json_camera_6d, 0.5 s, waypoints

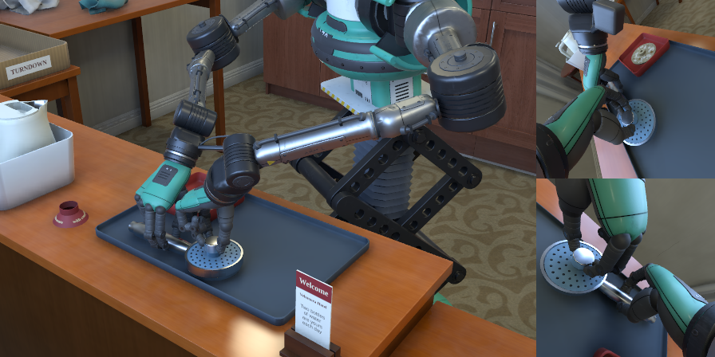R -178 108 1193, -2 89 46, -54 38 -75, 19, tips 14 29 124, 21 64 125, 10 63 124, -11 42 56, -22 42 51. L -94 107 1124, 1 89 46, 66 34 -67, 24, tips 15 -27 124, 24 -67 125, 6 -65 124, -10 -41 63, -21 -40 57. Base. Camera 680, -1 -88 -47
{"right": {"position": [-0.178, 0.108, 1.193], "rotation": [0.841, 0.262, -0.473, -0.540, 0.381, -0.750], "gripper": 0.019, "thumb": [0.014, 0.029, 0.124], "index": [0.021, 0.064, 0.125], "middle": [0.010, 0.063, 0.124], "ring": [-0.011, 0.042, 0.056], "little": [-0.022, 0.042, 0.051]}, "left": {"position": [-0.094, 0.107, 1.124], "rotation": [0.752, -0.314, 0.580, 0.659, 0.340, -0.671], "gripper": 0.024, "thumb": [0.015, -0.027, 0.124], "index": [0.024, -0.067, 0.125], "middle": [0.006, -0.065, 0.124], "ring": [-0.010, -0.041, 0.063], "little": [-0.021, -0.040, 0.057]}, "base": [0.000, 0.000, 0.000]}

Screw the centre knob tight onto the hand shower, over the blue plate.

{"right": {"position": [-0.179, 0.118, 1.201], "rotation": [0.839, 0.267, -0.474, -0.544, 0.389, -0.744], "gripper": 0.004, "thumb": [0.022, 0.075, 0.097], "index": [0.020, 0.039, 0.115], "middle": [0.004, 0.041, 0.113], "ring": [-0.011, 0.043, 0.056], "little": [-0.022, 0.042, 0.050]}, "left": {"position": [-0.095, 0.107, 1.125], "rotation": [0.929, 0.162, -0.333, -0.370, 0.436, -0.821], "gripper": 0.009, "thumb": [0.016, -0.042, 0.120], "index": [0.022, -0.057, 0.123], "middle": [0.006, -0.058, 0.123], "ring": [-0.010, -0.042, 0.057], "little": [-0.021, -0.041, 0.053]}, "base": [0.000, 0.000, 0.000]}
